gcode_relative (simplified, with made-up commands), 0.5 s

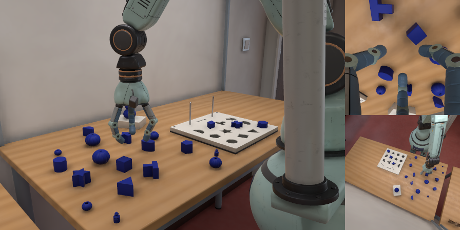R 365 169 90, 0 -1 -100, 90 43 0, 58, tips 0 -37 147, 32 19 147, -32 19 146. Base. Camera -219 616 365, 67 -69 -29, -72 -70 0

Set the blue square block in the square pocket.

G91 G1 X-0.7 Y25.0 Z-26.8 A0.1 B0.1 C-0.2 S58.3
